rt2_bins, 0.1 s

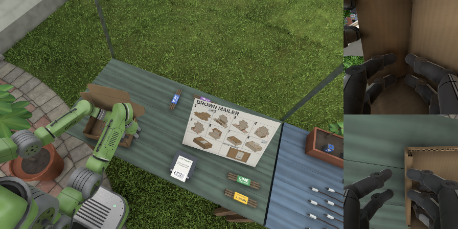R 501 -182 91, 1 1 -100, -20 98 1, 20, tips 18 -20 147, 18 16 144, -18 17 144, -18 -20 147. L 562 -123 34, 20 -84 -50, -11 49 -87, 13, tips 18 14 147, 18 -14 147, -18 -14 146, -18 14 147. Base. Camera 201 -523 1079, 45 17 -88, 42 -91 3

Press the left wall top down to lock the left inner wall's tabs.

0 128 128 128 128 128 128 201 128 128 128 128 129 129 128 129 129 128 128 128 128 128 128 128 128 128 229 128 128 128 128 128 128 128 128 128 128 128 128 128 128 128
